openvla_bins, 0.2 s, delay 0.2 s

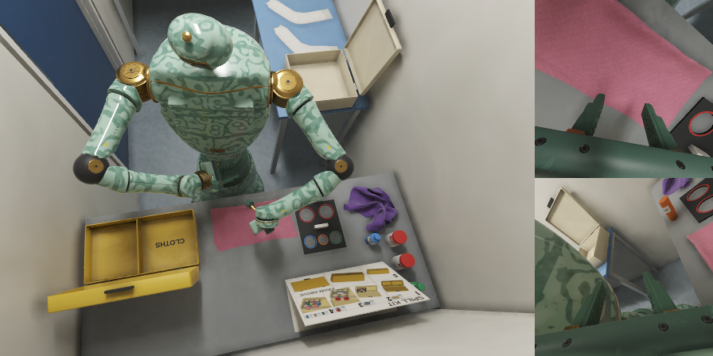R -133 -36 1194, 75 -31 59, 22 95 21, 54. L -18 191 1233, -8 30 95, 85 -47 22, 54. Base. Camera 1304, 7 -37 -93

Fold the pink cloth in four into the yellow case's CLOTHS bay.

135 163 109 145 149 179 125 123 139 123 132 133 151 126 128 128 128
